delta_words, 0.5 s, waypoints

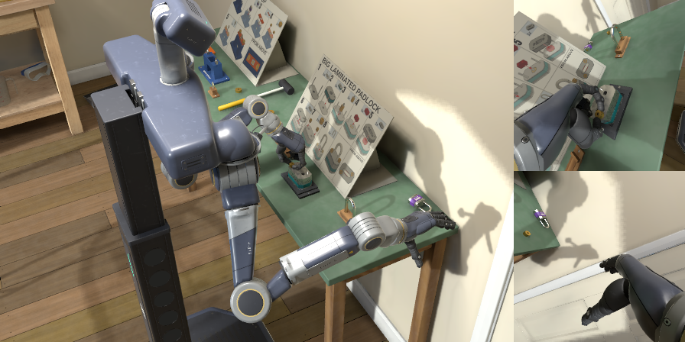R 372 1163 1080, 57 82 -5, 59 -37 71, 96, tips 15 -12 123, 21 106 124, 4 106 125, -13 107 122, -28 104 102. L 48 1290 1551, 0 100 1, -97 0 26, 0, tips 9 -36 106, 26 -56 109, 6 -44 69, -10 -42 62, -22 -40 56. Base. Camera 1346, -3 64 77, 100 5 0

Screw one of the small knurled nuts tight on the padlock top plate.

R right 0t500500500r500500500 L down 1 tipaway 0 open 7t504504499i495493499m500500499r500500500l501500499 B500500500
